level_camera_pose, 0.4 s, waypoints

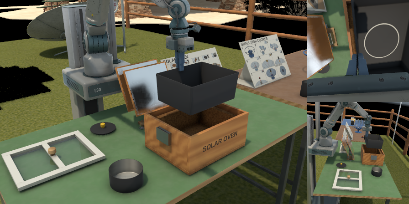R 100 338 1152, 3 100 -4, 62 -5 -78, 3. Base. Camera 656, -1 39 92, 100 2 0
R525584538503600496562495422003 B500500500

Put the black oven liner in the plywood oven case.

R525613538505600494561492421000
